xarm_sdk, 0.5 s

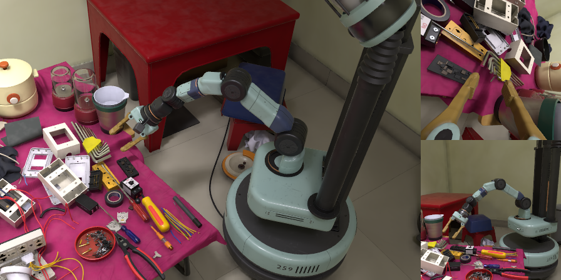R 564 15 365, 68 25 -69, 71 -47 53, 46. Camera 162 1020 1391, 9 -72 -69, -98 -19 8
arm.set_servo_cartesian([563.9, 14.9, 364.7, 142.8, -29.5, 77.2])
arm.set_gripper_position(395)

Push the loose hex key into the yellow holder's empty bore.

arm.set_servo_cartesian([535.4, 30.0, 394.1, 159.4, -37.9, 54.4])
arm.set_gripper_position(587)
